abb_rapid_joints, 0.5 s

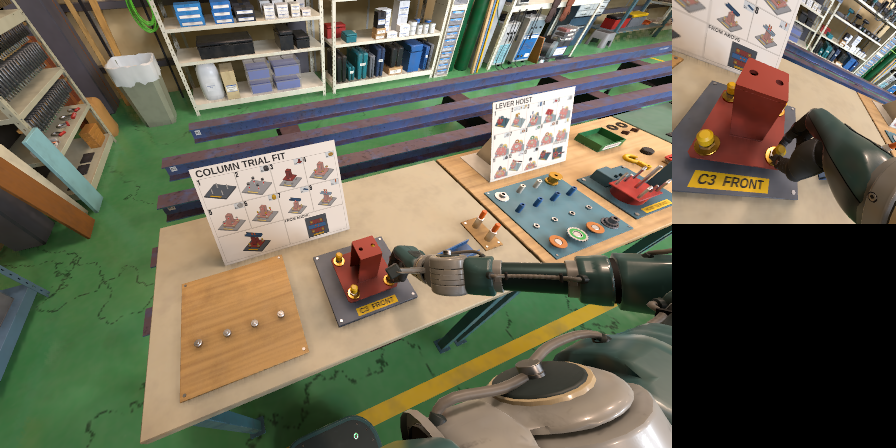R joints 20 84 -63 124 10 -40 98, 405 -296 935, 8 19 -98, 97 -26 3, 5, tips 16 33 124, 16 60 125, 7 45 63, -10 43 56, -22 42 51. Torso joints 839. Base. Head -20 49. Camera 125 -32 1557, 61 -22 -76, -34 -94 0
MoveAbsJ [20.1,84.1,-63.0,123.7,10.3,-40.1,97.7], vmax, fine, tool0;
g_MoveTo 4.5;
Set_thumb [16.4,32.9,123.5];
Set_index [15.8,59.6,124.9];
Set_middle [6.6,45.1,63.2];
Set_ring [-10.3,43.1,55.7];
Set_little [-21.9,41.6,50.9];
Set_torso [839.2];
Set_base [0.0,0.0,0.0];
Set_head [-20.0,49.2];

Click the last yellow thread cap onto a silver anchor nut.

MoveAbsJ [19.2,82.8,-63.3,122.1,8.6,-39.4,98.5], vmax, fine, tool0;
g_MoveTo 0.0;
Set_thumb [19.2,63.2,109.8];
Set_index [21.8,28.6,109.9];
Set_middle [6.5,45.2,63.6];
Set_ring [-10.6,43.4,55.5];
Set_little [-21.3,41.1,51.7];
Set_base [-0.1,0.0,0.0];
